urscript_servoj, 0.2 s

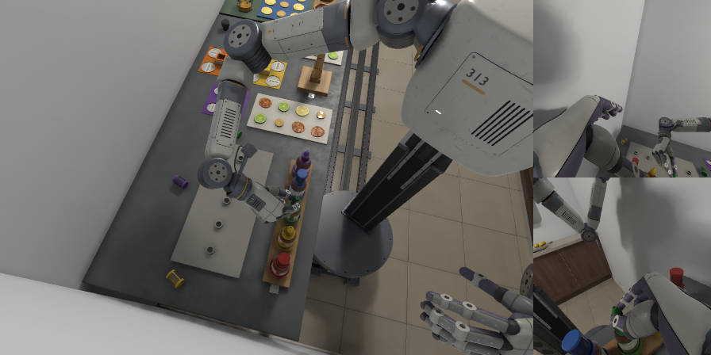R joints 45 55 -69 88 132 -76 -42, 372 -191 150, -72 30 -62, 33 94 7, 1, tips 17 35 124, 16 59 125, 6 45 63, -11 43 56, -22 42 51. L joints 15 24 8 131 85 -75 24, 425 113 414, -9 -85 -52, -85 34 -41, 96, tips 15 11 123, 21 -104 125, 4 -104 125, -13 -105 122, -28 -103 103. Torso joints 851. Base. Camera 662 -72 860, -37 -27 -89, -67 74 5
servoj([0.7846, 0.9662, -1.2093, 1.5362, 2.2959, -1.3310, -0.7398]) # right
rq_move(251) # right
set_thumb([0.017, 0.035, 0.124]) # right
set_index([0.016, 0.059, 0.125]) # right
set_middle([0.006, 0.045, 0.063]) # right
set_ring([-0.011, 0.043, 0.056]) # right
set_little([-0.022, 0.042, 0.051]) # right
servoj([0.2611, 0.4261, 0.1430, 2.2934, 1.4904, -1.3046, 0.4188]) # left
rq_move(0) # left
set_thumb([0.015, 0.011, 0.123]) # left
set_index([0.021, -0.104, 0.125]) # left
set_middle([0.004, -0.104, 0.125]) # left
set_ring([-0.013, -0.105, 0.122]) # left
set_little([-0.028, -0.103, 0.103]) # left
set_torso([0.851])
set_base([0.000, 0.000, 0.0000])

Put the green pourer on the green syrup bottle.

servoj([0.7784, 0.9620, -1.2099, 1.5270, 2.2926, -1.3306, -0.7485]) # right
rq_move(255) # right
set_thumb([0.017, 0.046, 0.121]) # right
set_index([0.017, 0.049, 0.122]) # right
set_ring([-0.011, 0.044, 0.056]) # right
servoj([0.2610, 0.4261, 0.1428, 2.2944, 1.4899, -1.3047, 0.4199]) # left
set_index([0.021, -0.103, 0.125]) # left
set_middle([0.004, -0.105, 0.125]) # left
set_base([0.000, 0.000, -0.0003])
